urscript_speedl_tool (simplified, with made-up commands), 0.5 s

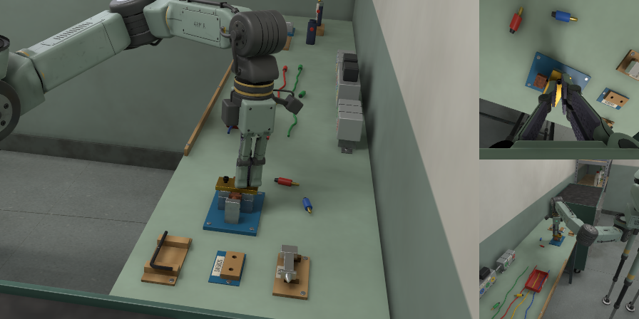R 40 469 897, 0 100 0, 28 0 -96, 8. Base. Camera 543, 3 44 90, 100 -6 0

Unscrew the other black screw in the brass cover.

speedl(in_tool([0.005, 0.011, 0.000, 0.00, 0.00, -2.13]), a=5)
rq_move(255)
set_base([0.000, 0.000, 0.000])
